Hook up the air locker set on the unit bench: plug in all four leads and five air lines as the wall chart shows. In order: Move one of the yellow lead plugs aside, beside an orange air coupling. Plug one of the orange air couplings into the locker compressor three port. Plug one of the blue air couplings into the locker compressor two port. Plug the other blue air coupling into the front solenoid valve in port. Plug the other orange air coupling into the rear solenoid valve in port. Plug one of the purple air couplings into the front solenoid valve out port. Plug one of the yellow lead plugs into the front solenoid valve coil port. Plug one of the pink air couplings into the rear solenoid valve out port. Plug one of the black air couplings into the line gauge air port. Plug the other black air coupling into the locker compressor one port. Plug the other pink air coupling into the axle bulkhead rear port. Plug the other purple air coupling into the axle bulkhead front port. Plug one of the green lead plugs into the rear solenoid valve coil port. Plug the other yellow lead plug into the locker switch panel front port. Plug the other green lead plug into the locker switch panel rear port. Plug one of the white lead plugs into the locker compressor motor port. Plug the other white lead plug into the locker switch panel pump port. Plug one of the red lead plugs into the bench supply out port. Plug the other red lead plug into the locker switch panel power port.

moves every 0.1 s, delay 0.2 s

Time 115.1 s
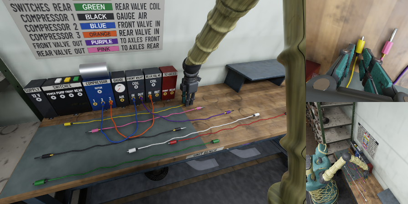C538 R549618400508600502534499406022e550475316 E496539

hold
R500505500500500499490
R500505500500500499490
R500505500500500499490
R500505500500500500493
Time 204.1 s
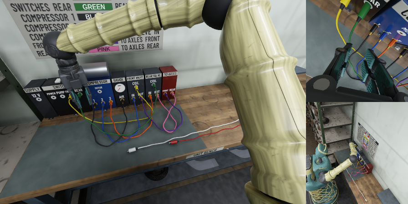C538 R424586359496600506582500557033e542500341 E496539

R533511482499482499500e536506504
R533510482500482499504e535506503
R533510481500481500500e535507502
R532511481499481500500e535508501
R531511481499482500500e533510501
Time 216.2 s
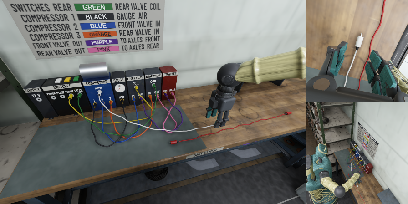C538 R573610357508600502526500403054e647499284 E496539

R499501500
R498501500
R500504501500500500468
R502511503
R503517503
R501519501
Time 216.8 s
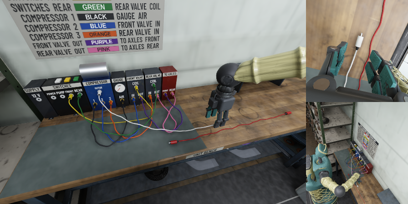C538 R572610357508600502526500403054e646498284 E496539

R500517500e500504506
R499513500e501504505
R500510500e501502503
Re501500500
hold
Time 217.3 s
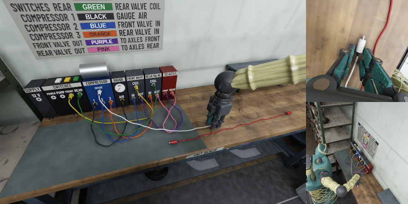C538 R573618358508600502526500403022e646500289 E496539

R500504500500500499490
R500504500500500499490
R500504500500500499490
R500504500500500500486
hold
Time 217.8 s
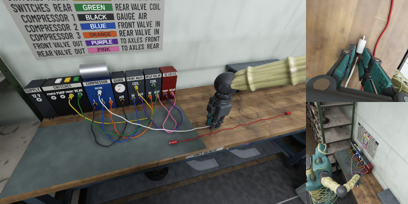C538 R573619359508600502526500403014e646501289 E496539

R500504500500500500500
R500500500
R500492500500499500500
R499477500500498500500e504496485
R496460499500496500500e504493478
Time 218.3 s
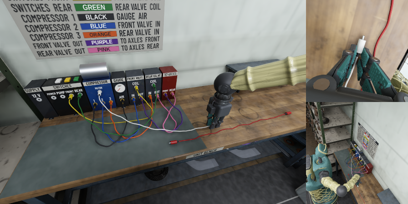C538 R573619358508600502526500403013e646500289 E496539

R487454500500494500500e498487482
R474458500500492500500e488483493
R461470500500490499500e479480507
R452482500500488500500e472481517
R448492500500488501500e468482523
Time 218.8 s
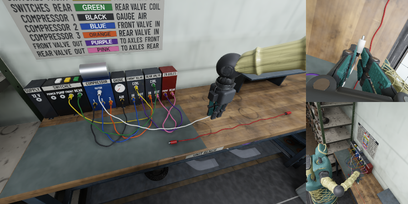C538 R569601358508600503533501406013e644495282 E496539

R446497500500488501500e466485525
R445497499499488501500e465487526
R445497499500488501500e465488525
R444497499500487501500e463489525
R445498500500487501500e462491524
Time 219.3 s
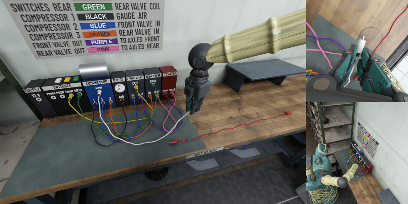C538 R540593358508600505555500416013e626485294 E496539

R444498500500488501500e462493524
R445498500500488501500e462494523
R445498499500488501500e462496521
R445497499500488501500e461497520
R446497500500488501500e461499519
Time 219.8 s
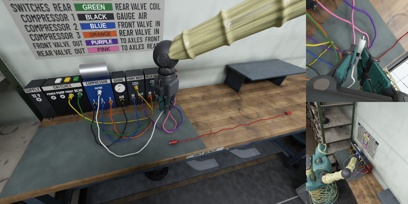C538 R510591357507600507573500431013e604480308 E496539

R445498500500487501500e460500519
R446498500500488501500e460502518
R445497499500488501500e460503516
R446498499500488501500e460505515
R446497500500488501500e460506515
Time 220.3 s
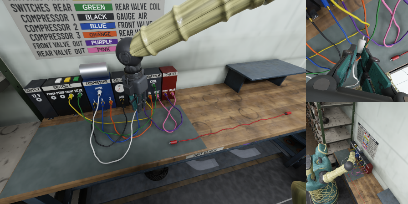C538 R480588356505600507587500450013e581480319 E496539

R445497500500488501500e459507514
R445498500501488500500e459508512
R445498499501487500500e458509511
R446497499500488501500e459510510
R447497500500488501500e460511509
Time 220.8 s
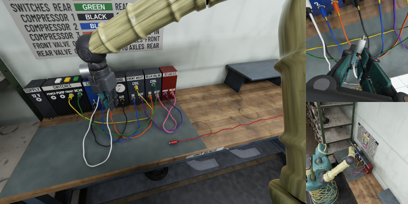C538 R454586355503600508595500469013e557483327 E496539

R446497500500488501500e459512507
R446497499500488501500e458514506
R446498499501488501500e458515504
R446498500501488501500e457516503
R447497500500488500500e456517501
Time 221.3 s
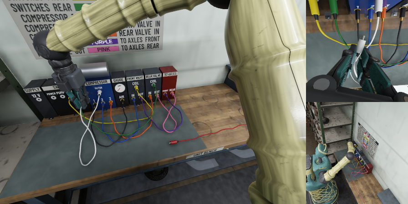C538 R421584355501600508600499494013e534490331 E496539

R452503504500487500500e460520502
R462513511501487501500e468523506
R475518516501489501500e479522509
R488518516500492501500
R496513510500496501500
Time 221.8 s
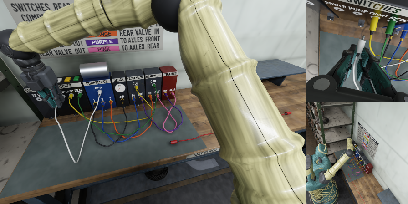C538 R394584356499600508598499518013e511502334 E496539

R500506504
R501502501501500500500
hold
hold
hold
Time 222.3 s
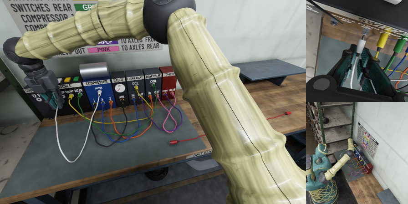C538 R391590361498600508597500525013e508507336 E496539

R501500500
R500500501
R499500505
R498501508
R497501510
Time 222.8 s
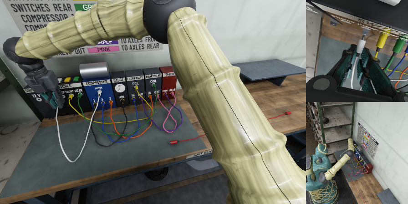C538 R391590361498600508597500525013e508507336 E496539

R497501509
R497501508501500500500
R499502509
R498502511502500501500e500503502
R498502512
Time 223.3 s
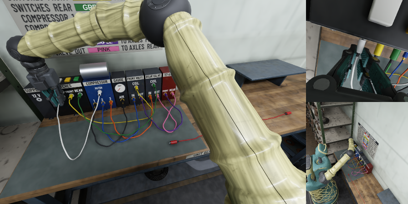C538 R389589366498600508597500525013e506509337 E496539

hold
hold
R500501504
R500501501501500500512
R501501501500500500500
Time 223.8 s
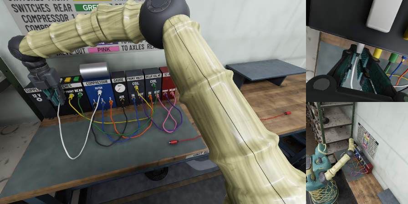C538 R389589367498600508597500525013e505510338 E496539

hold
R500500499
R499499498
R500495494500499500500
R504490490500496500500
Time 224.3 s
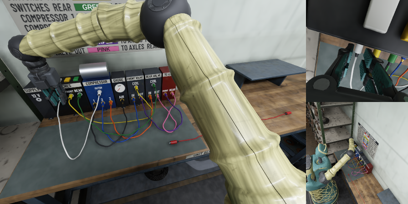C538 R389589367498600508597500526025e506510337 E496539

R517486485500492500503e522486500
R531487482500488500504e536483503
R543495484500486500500e547485506
R549504488500486500503e551490509
R550508489499486500500e553494510
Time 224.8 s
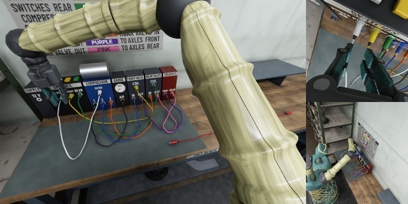C538 R396584361497600508593500537029e515504337 E496539

R551509489499486499503e552496508
R552509489499486499500e553499507
R551508490499485500500e553501505
R552509490499485499500e553502504
R552509489500486499505e553504502
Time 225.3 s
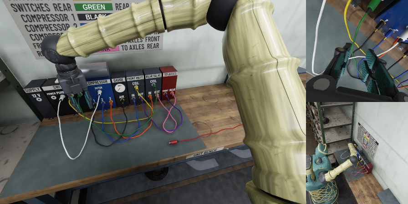C538 R426587354494600507578500562035e543501342 E496539

R551509489500486499500e553506501
R551509489499486499500e552508499
R551509490499486499500e553509497
R551509490500485499504e553510494
R551509489500485499500e553512493
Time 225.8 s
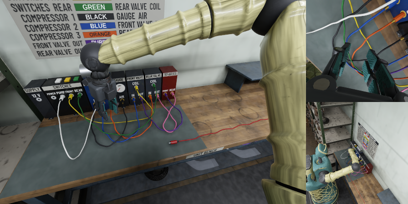C538 R454591349493600505559500581040e572504343 E496539

R551509489499486499503e553514491
R550509490499486499500e553515488
R551509489499485499500e553516485
R551509489499485499500e554518483
R551509489500486499505e555519480
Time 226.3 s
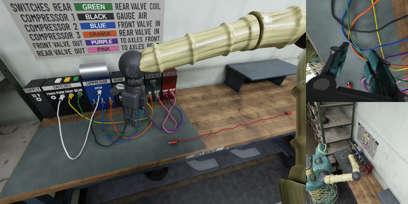C538 R479595344492600504537500593047e601511339 E496539

R552509489500486499500e553521476
R552509489500486499500e553522473
R551509489499485499500e553523470
R550510490499485499504e548524468
R544515491500485499500e543527471
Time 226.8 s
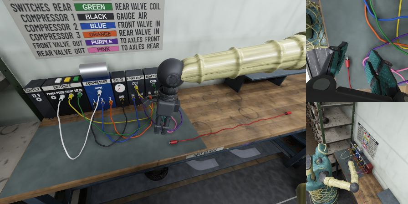C538 R507599338491600502510499599052e631523328 E496539

R537519492500485499500e535527476
R523520495499488499500
R510517498500492499500
R502510500500496499500
R499504500
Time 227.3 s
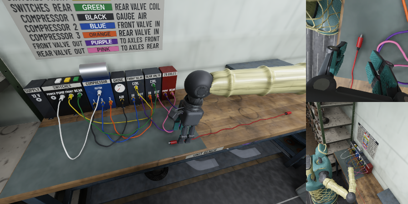C538 R529608334491600498482500598056e651538315 E496539

hold
hold
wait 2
R496508501500499500466
R494515502
R495519501
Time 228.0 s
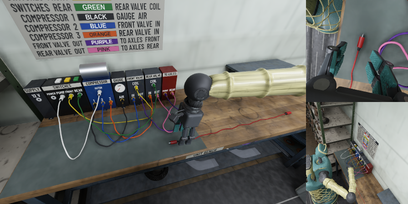C538 R529609334492600498480500598056e652539315 E496539

R498519500
R500516499e501508503
R500512500
R500507500
hold
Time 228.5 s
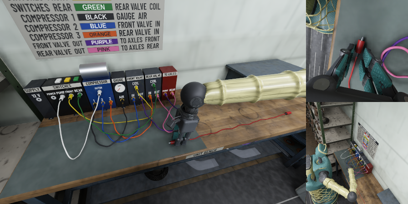C538 R527618334492600498479500598022e650541319 E496539

R500504500500499501490
R500504500500499501490
R500504500500500500482
hold
hold
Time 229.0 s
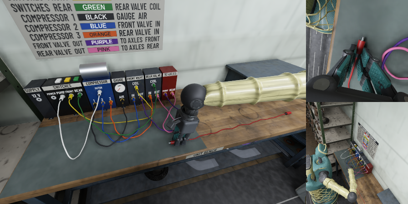C538 R528619334491600498478500598014e650542319 E496539

hold
R500500500
R500492500
R492481498500501500500
R478473494500502500500
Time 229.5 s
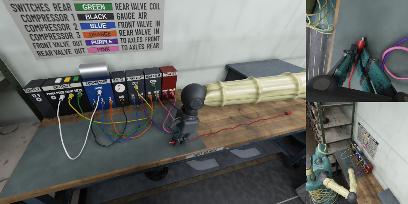C538 R528618334492600498478500598013e650542319 E496539

R464475490500503500500e469473520
R455483488500504500500e459473527
R451489487500504500500e451472530
R449490486499504501500e448472527
R448491485499504501500e447473524
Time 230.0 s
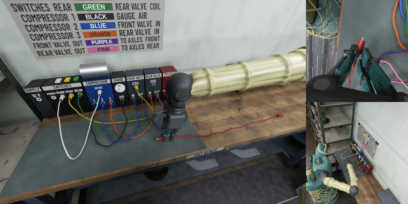C538 R511606330492600499484499599013e637530326 E496539

R448490485500504501500e446474521
R448490486500505501500e444475518
R447490486500505501500e443476514
R448491486500504501500e445479510
R448490487500505501500e445480508
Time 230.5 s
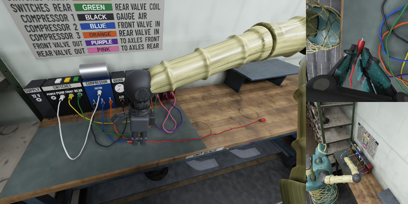C538 R486601322492600499491500600013e606516340 E496539

R448490488499506501500e445482505
R447490490499506501500e446484502
R448491492499508501500e448486500
R448491495499509501500e449488498
R447491498498510501500e451490497
